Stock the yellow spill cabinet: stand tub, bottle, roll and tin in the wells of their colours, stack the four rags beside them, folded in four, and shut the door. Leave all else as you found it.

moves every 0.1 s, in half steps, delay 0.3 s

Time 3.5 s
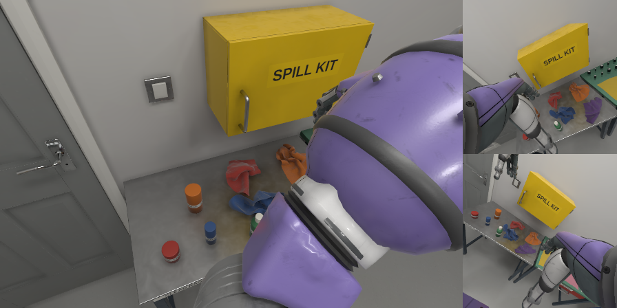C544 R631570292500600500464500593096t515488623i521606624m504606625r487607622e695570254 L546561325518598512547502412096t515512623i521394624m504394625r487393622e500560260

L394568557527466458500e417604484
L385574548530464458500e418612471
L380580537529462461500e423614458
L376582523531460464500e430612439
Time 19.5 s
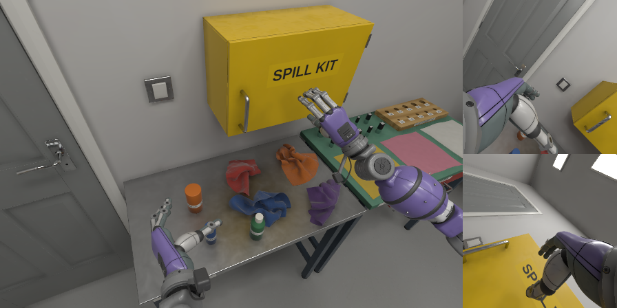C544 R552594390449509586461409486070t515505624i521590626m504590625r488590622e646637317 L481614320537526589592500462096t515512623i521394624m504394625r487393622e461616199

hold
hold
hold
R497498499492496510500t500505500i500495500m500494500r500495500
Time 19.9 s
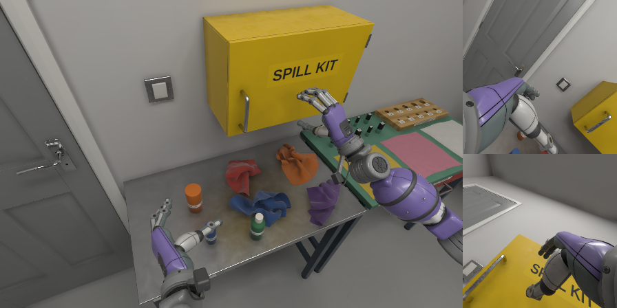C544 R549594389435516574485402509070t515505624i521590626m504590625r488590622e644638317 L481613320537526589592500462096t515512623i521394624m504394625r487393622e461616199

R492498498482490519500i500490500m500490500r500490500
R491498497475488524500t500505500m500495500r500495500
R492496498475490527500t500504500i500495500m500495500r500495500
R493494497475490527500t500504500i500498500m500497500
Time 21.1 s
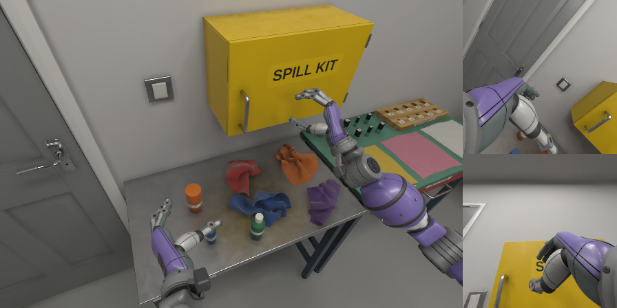C544 R544592387420509559523413544046t515517624i521577625m504578625r488580622e631647314 L481614320537526589592500462096t515512623i521394624m504394625r487393622e461616199

R479504497477502527500
R478508496476502528500e452512486
R479512497475502527500e463504491
R478516496475504527500e468500495
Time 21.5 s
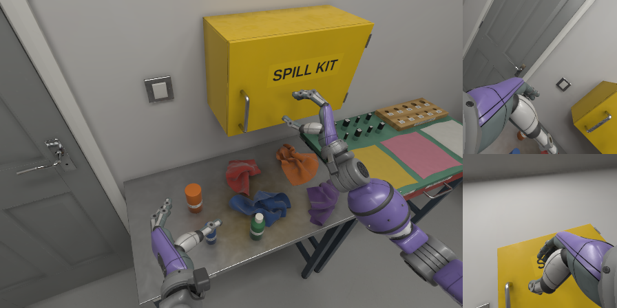C544 R541591387419501559539426555050t515515624i521579625m504579625r488580622e623650312 L481614320537526589592500462096t515512623i521394624m504394625r487393622e461616199

R478518496473504525500e469498494
R478522493472504523500e471496496
R478524493472504523500e472494495
R477530491471506522500e473494496
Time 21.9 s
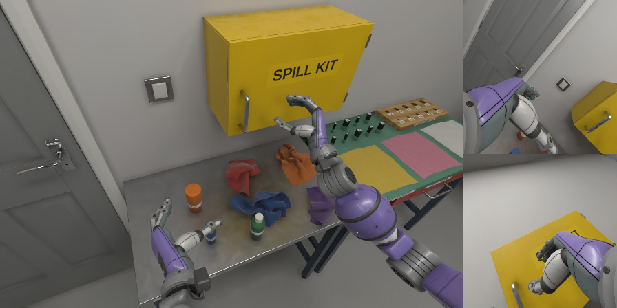C544 R536594387421495561554449567050t515515624i521579625m504579625r488580622e613652310 L481614320537526589592500462096t515512623i521394624m504394625r487393622e461616199

R479530490471506522500e474492498
R478534488470504520500e470498491
R479534487471504517500
R479534487471504515500
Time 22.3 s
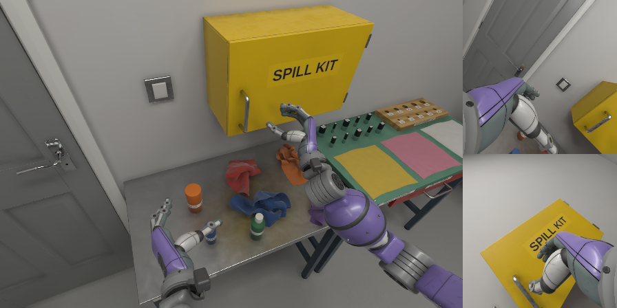C544 R532599385423495564563472573050t515515624i521579625m504579625r488580622e608651309 L481614320537526589592500462096t515512623i521394624m504394625r487393622e461616199

R480530492476504511500
R472518512486504507500e471484500
R462508533e479460519
R456498546e481444525
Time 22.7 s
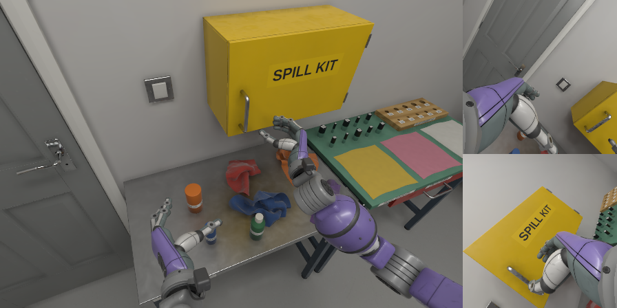C544 R527606383426499567567496574050t515515624i521579625m504579625r488580622e600652305 L481614320537526589592500462096t515512623i521394624m504394625r487393622e461616199

R458498545e481440522
R474498530e488460515
hold
hold
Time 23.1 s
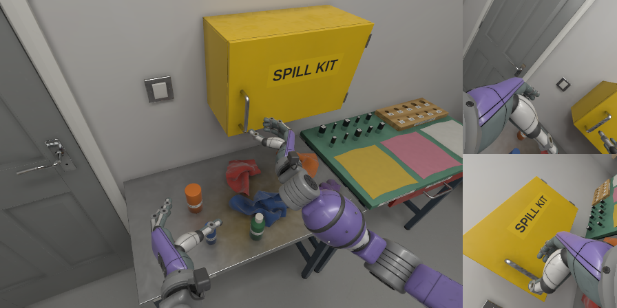C544 R520608390427500568568500573050t515515624i521579625m504579625r488580622e596642309 L481613320537526589592500462096t515512623i521394624m504394625r487393622e461616199

hold
R491500508
R484498516e489474505
R479496519e488466508
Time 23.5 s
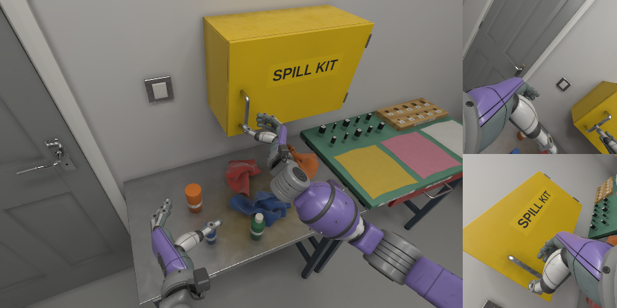C544 R518607392427500568568500573050t515515624i521579625m504579625r488580622e595640310 L481614320537526589592500462096t515512623i521394624m504394625r487393622e461616199

R482494519e488466508
R479496519e483468504
R481494518e484468501
R488498511
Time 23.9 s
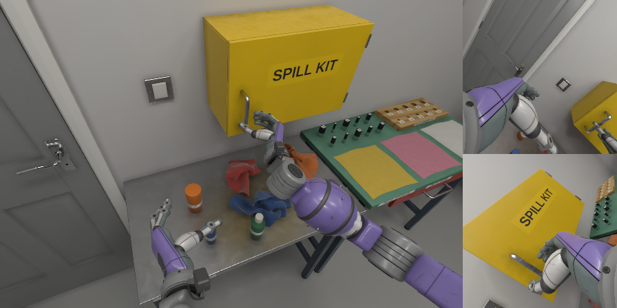C544 R514607395427500568568500573050t515515624i521579625m504579625r488580622e592634311 L481614320537526589592500462096t515512623i521394624m504394625r487393622e461616199

hold
hold
hold
Rt500505500i500495500m500495500r500495500
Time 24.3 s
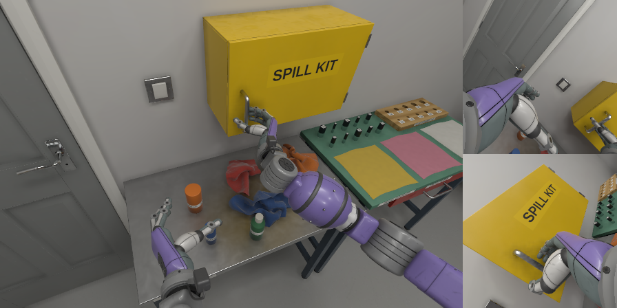C544 R511606398427500568568500573050t515515624i521579625m504579625r488580622e590630312 L481614320537526589592500462096t515512623i521394624m504394625r487393622e461616199

hold
Rt500505500i500495500m500495500r500495500
Rt500504500i500495500m500495500r500495500
Rt500504500i500495500m500495500r500495500
Rt500504500i500495500m500495500r500495500
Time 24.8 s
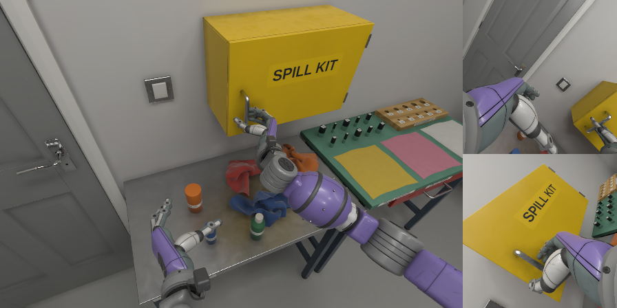C544 R511606398427500568568500573042t515518624i521575625m504575625r488576622e590630312 L481614320537526589592500462096t515512623i521394624m504394625r487393622e461616199

Rt500504500i500495500m500495500r500495500
Rt500504500i500495500m500495500r500495500
Rt500504500i500495500m500495500r500495500
Rt500505500i500495500m500495500r500495500
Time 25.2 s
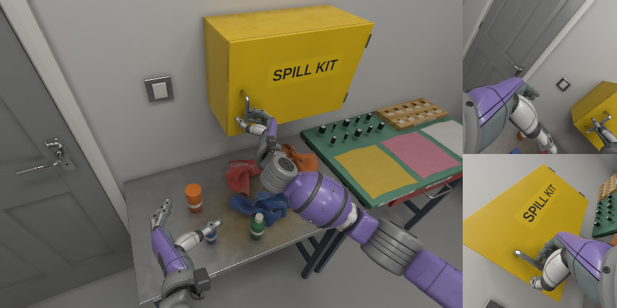C544 R511606398427500568568500573032t515523624i521569625m504569625r488570622e590630312 L481614320537526589592500462096t515512623i521394624m504394625r487393622e461616199

Rt499505500i500495500m500495500r500495500
Rt499505500i500495500m500495500r500495500
Rt500505500i500495500m500495500r500495500
Rt500505500i500494500m500495500r500494500
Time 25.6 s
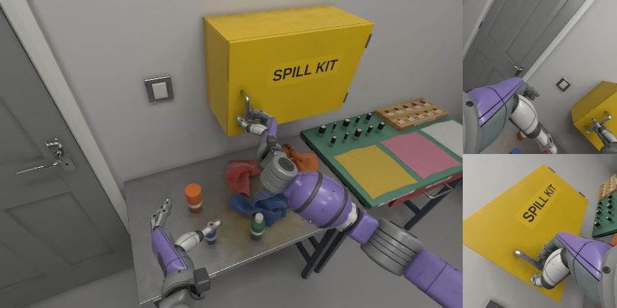C544 R511606398427500568568500573020t516528625i521563626m504563625r488564622e590630312 L481614320537526589592500462096t515512623i521394624m504394625r487393622e461616199

Rt500505500i500494500m500495500r500494500
Rt500505500i500494500m500495500r500494500
Rt500505500i500495500m500495500r500499499
Rt500505500i500499499m500496500r500501499
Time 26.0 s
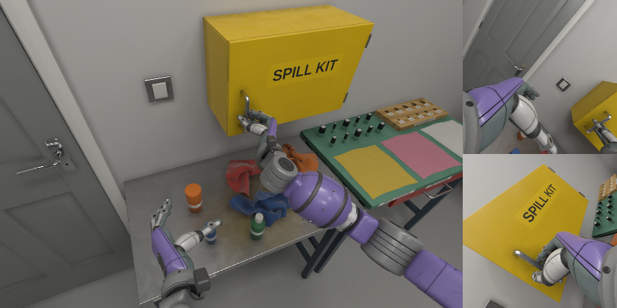C544 R511606398427500568568500573008t515534625i521557626m504557625r488557622e590630312 L481614320537526589592500462096t515512623i521394624m504394625r487393622e461616199

Rt500502500i500496499m500500499r500498499
Rt501511495i499490496m500498498r500498499
Rt502521491i499485494m500496497r501497499
Rt503527487i498481492m500493497r501496498
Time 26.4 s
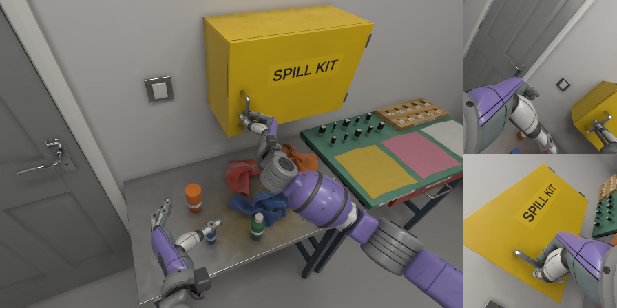C544 R511606398427500568568500573000t515538625i521554626m504552626r487556622e590630312 L481614320537526589592500462096t515512623i521394624m504394625r487393622e461616199

Ri498483492
Rt503524489
Ri497483492e496508493
Re489514488
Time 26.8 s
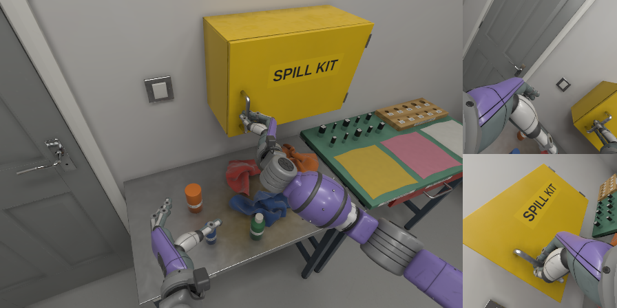C544 R511606398427500568568500573000t515541623i522551626m504549623r488553621e590630312 L480614320537526589592500462096t515512623i521394624m504394625r487393622e461616199

R503498498r500499500e490518485
R508502490500496500500e502526492
R514502481500494500500e517534496
R518502473500492500500i501482492e527540501
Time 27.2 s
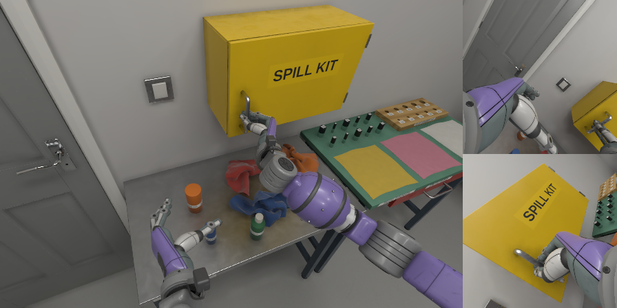C544 R511606398427500568568500573000t514542623i519551625m504548623r488552620e588632310 L480614320537526589592500462096t515512623i521394624m504394625r487393622e461616199

R523502470499490498500
R527500465500488500500
R533498459502486499500
R541498450502484499500i498483492r500499500
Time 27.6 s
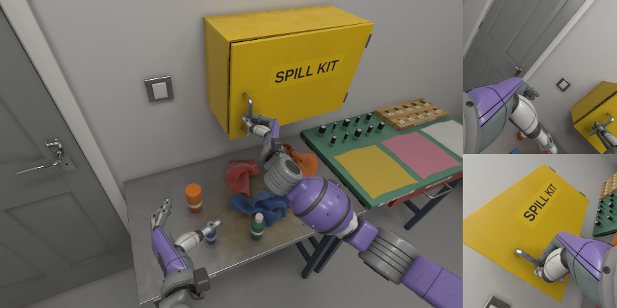C544 R513606394424500565565500576000t515542623i520551625m504548623r488552621e593639309 L481614320537526589592500462096t515512623i521394624m504394625r487393622e461616199

R546498447500482500500e567542503
R553498443500480500500e574538503
R559498444500478500500r500499500e580534501
R563498443500478500500t504524489e585530498
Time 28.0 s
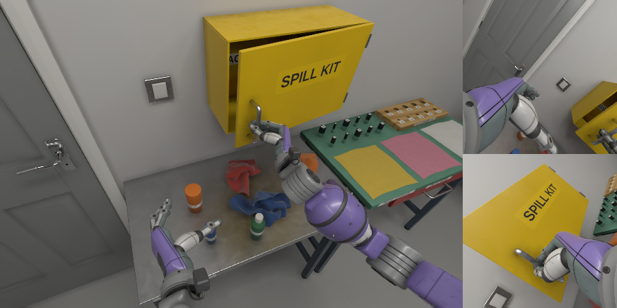C544 R520606384417500556556500583000t515542623i521551625m504547623r488552621e604648309 L480614320537526589592500462096t515512623i521394624m504394625r487393622e461616199

R567498443503478501500e593526498
R573498444503478501500r500498499e599520496
R575498447500478500500e602512494
R577498450500478500500r500498499e604504490
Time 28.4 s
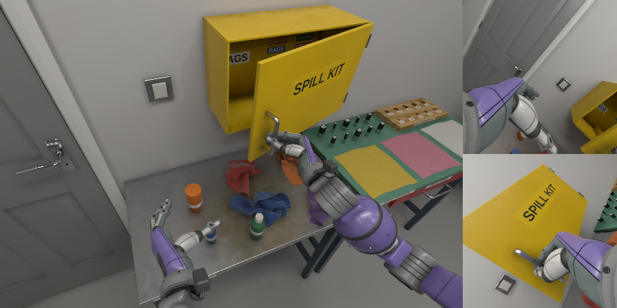C544 R529606373411500545545501589000t515542623i521551625m504547623r488551621e616653309 L480614320537526589592500462096t515512623i521394624m504394625r487393622e461616199

R580498454500478500500e611498486
R582498457500480500500e615490481
R584498460502480499500
R586498464502482499500
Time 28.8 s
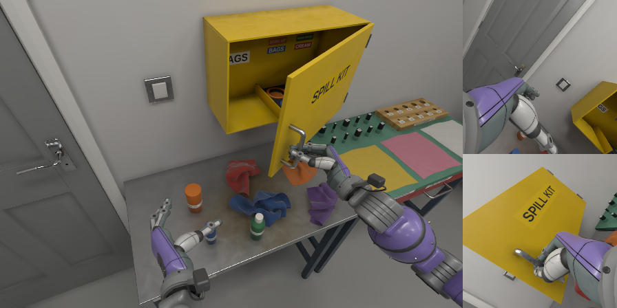C544 R545606359404500529529500596000t515542623i521551625m504547623r488551621e641657307 L480614320537526589592500462096t515512623i521394624m504394625r487393622e461616199

R587498468500482500500
R589498471500484500500
R590498476500484500500
R590498480500486500500e626416430
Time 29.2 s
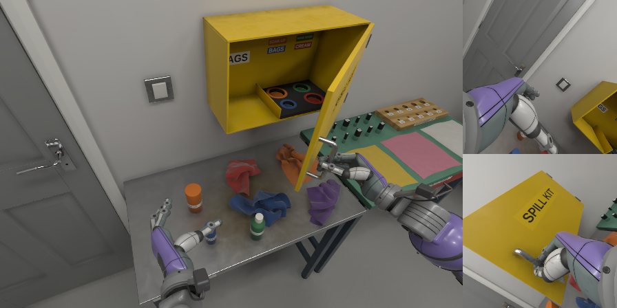C544 R559606351402500518518500598000t515542623i521550625m504547623r488550621e658654302 L481614320537526589592500462096t515512623i521394624m504394625r487393622e461615199

R588498484500488500500
R574498489500490500500e584418431
R563498494500492500500e560440438
R557500495500494500500t504523489e543456442
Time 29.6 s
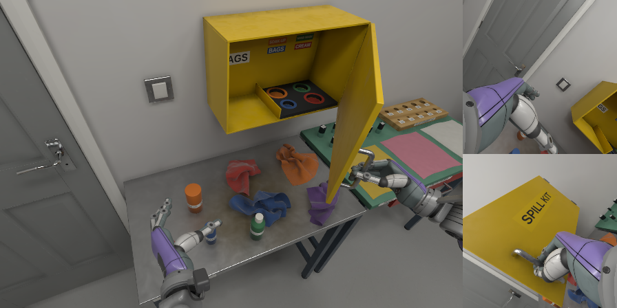C544 R579606344400500506506500600000t515542623i521550625m504547623r488550620e689637286 L481614320537526589592500462096t515512623i521394624m504394625r487393622e461616199

R558500497500494500500m501497498e536466442
R559500499501494502500e526472449
R563498501501496502500i498483492e519494449
R575498505500498500500e504540449
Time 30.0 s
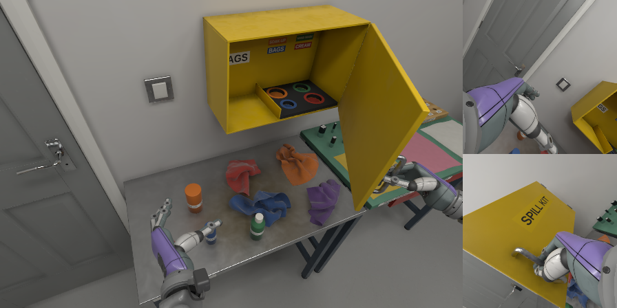C544 R592606341400501501501500600000t515544623i521550625m504548623r488549620e699628274 L480613320537526589592500462096t515512623i521394624m504394625r487393622e461615199

R587496507500496500500e488580453
R592498508501494502500e477586462
R594496511501494502500
R594498514501496502500
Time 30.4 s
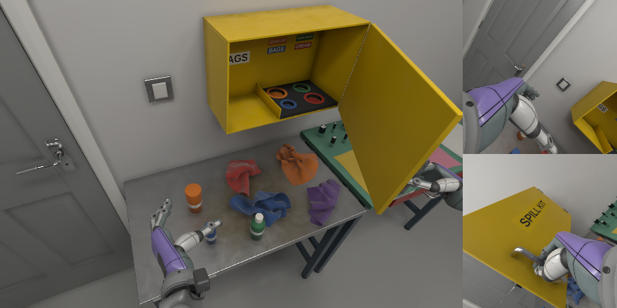C544 R605606341400501498498500600000t515544623i522550625m505548623r488549620e700634263 L480614320537526589592500462096t515512623i521394624m504394625r487393622e461616199

R592498518m500496498
R591498521501498502500
R591498523
R588498527500498500500
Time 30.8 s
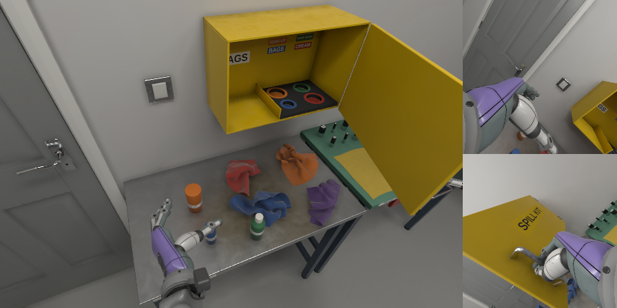C544 R624606343400501495495500600000t515545622i522550625m505548623r488549620e696645260 L481614320537526589592500462096t515512623i521394624m504394625r487393622e461616199

R585498530500498500500i497482492
R574498527
R562498524t504520490i497481491e507480517
R546500518500500500500t504519491i498479490
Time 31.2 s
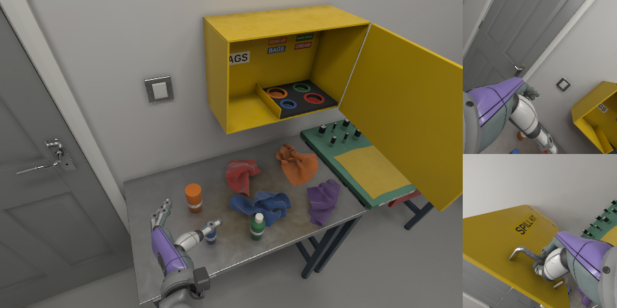C544 R641606348400500493493500600000t515545622i522551626m504548623r488549620e695645263 L480614320537526589592500462096t515512623i521394624m504394625r487393622e461616199

R539500515
R524500508t503520490i498481492
hold
hold
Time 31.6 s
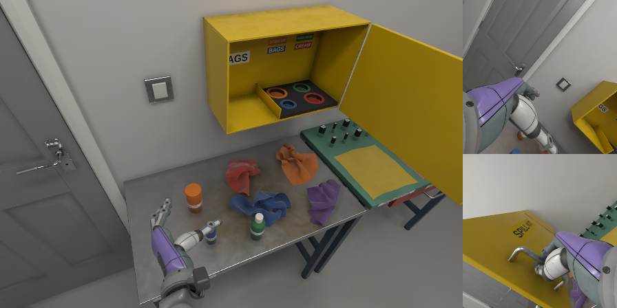C544 R653606353400500492492500600000t515546622i521553626m504548623r488549620e696642267 L480614320537526589592500462096t515512623i521394624m504394625r487393622e461616199

Ri498479491
R505500497
R513500505
R523498516
R531498520
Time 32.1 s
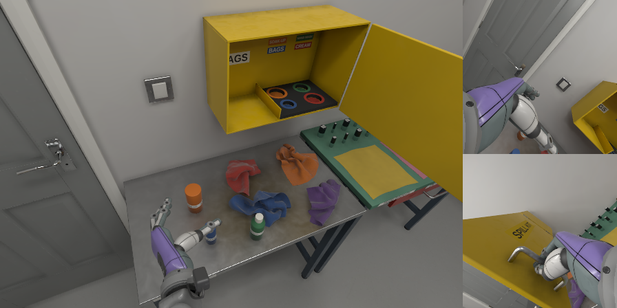C544 R654606354400500492492500600000t515547622i522554627m504549623r488549620e696641267 L480614321537526589592500462096t515512623i521394624m504394625r487393622e461616199

R533498521
R532498519
R531498518t503519490
R522498512
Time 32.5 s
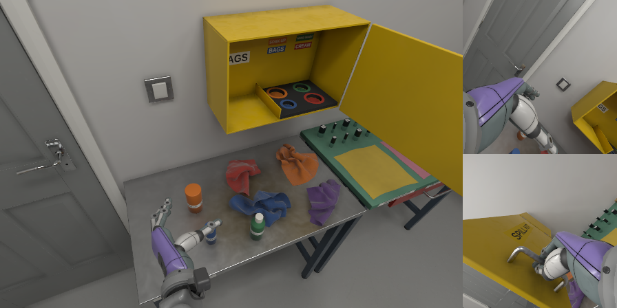C544 R660606358400500492492500600000t515547622i523552626m504549623r488549620e696638271 L481614320537526589592500462096t515512623i521394624m504394625r487393622e461616199

hold
Rt504519490
hold
R504498499
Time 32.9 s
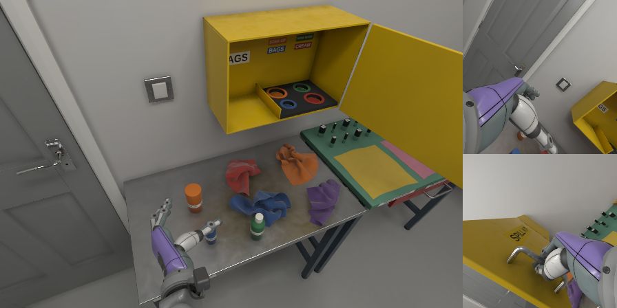C544 R664606361400500492492500600000t515547622i523552626m504549623r488549620e696636273 L480614320537526589592500462096t515512623i521394624m504394625r487393622e461616199

R513498505
R523498513i496480491
R531498520
R532498522
R532500522t505519490
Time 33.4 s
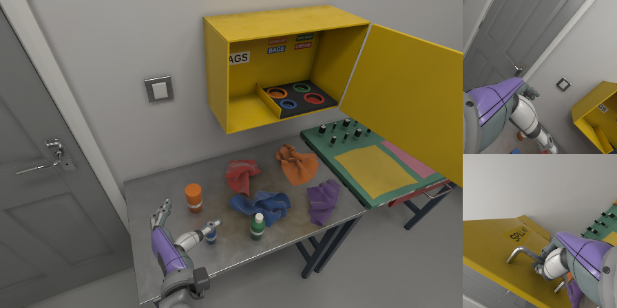C544 R665606362400500492492500600000t516547622i523553626m504548623r488549620e696634274 L480614320537526589592500462096t515512623i521394624m504394625r487393622e461616199

R531500520e495478525
R522500514e495488521
hold
hold
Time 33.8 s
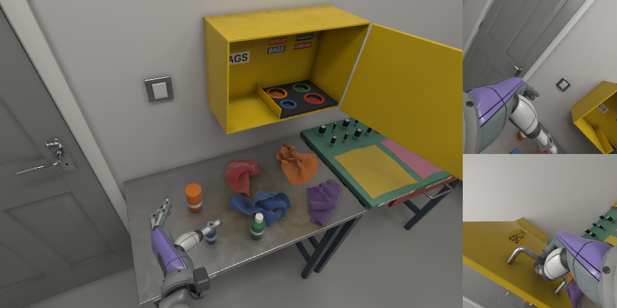C544 R671606367400500492492500600000t515547622i520554626m504548623r488549620e696629279 L480614320537526589592500462096t515512623i521394624m504394625r487393622e461616199

hold
R516500509e494496516
R527500518e488486529
R533500524e482482541
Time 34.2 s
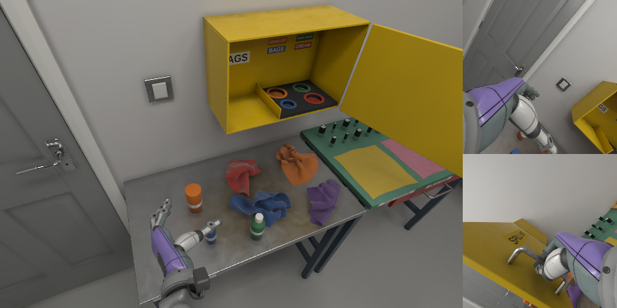C544 R672606367400500492492500600000t515547622i520554626m504548623r488549620e695628281 L480614320537526589592500462096t515512623i521394624m504394625r487393622e461616199

R530500523t505519491e479482543
R522500514
R513500505
hold
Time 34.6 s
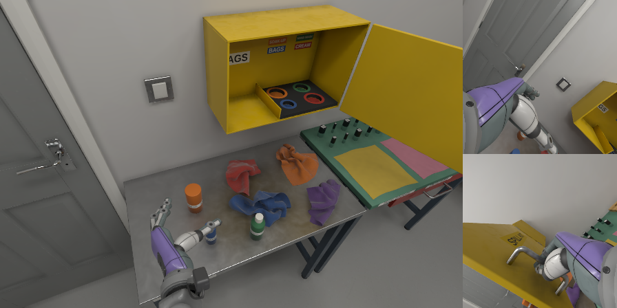C544 R676606372400500492492500600000t515547622i520554627m504548623r488549620e692625288 L480614320537526589592500462096t515512623i521394624m504394625r487393622e461616199

Ri499478490m500495498
Rt504514493i500483493m500496498
Rt501505498i500494498m500499499
Rt499499500i498501500m500501500r500501500
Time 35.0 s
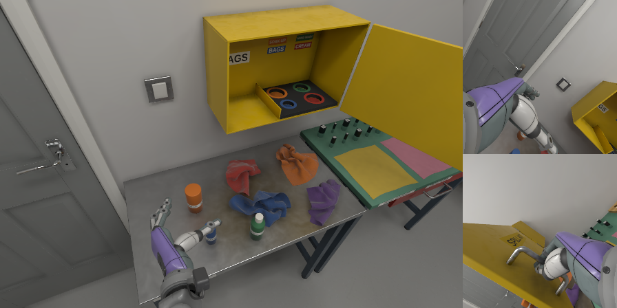C544 R677606372400500492492500600000t515548622i520554627m504548623r488549620e691625290 L480614320537526589592500462096t515512623i521394624m504394625r487393622e461616199

Rt499498500i496502500m500502500r500502500
Rt499497500i499501500m500503500r500503500
Rt500497500i499501499m500503500r500503500
R501502502500500500500t499492501i499505499m500507501r500507501
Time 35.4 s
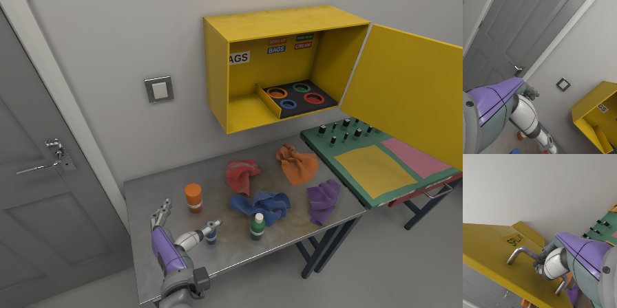C544 R678606372400500492492500600000t515547622i521557627m504549623r488550620e691624290 L481614320537526589592500462096t515512623i521394624m504394625r487393622e461616199

Rt499484502i499511498m500510501r500512501
Rt500479502i500514499m500518502r500512501
R498500501t500478502i501516500m500518502r500514501
Rt500483501i501512500m500517501r500516501
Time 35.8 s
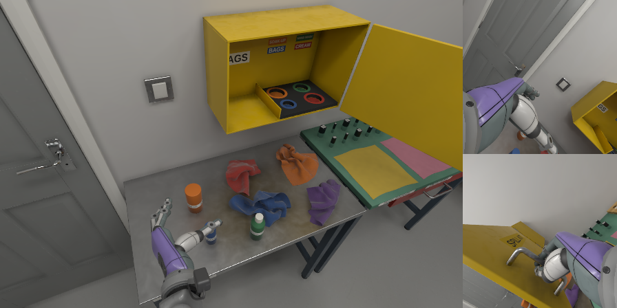C544 R678606372400500492492500600005t515539623i520561626m504556624r488558621e691624290 L481614320537526589592500462096t515512623i521394624m504394625r487393622e461616199

hold
Rr500508500
hold
hold
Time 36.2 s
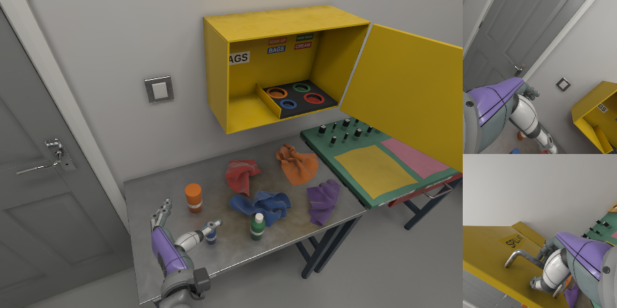C544 R678606372400500492492500600043t515518624i521577625m504575625r488574622e691624290 L481614320537526589592500462096t515512623i521394624m504394625r487393622e461616199

Rm500501500
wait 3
R512500499500504500500
R522500500500508500500
R529500500500510500500
R529500497500510500500
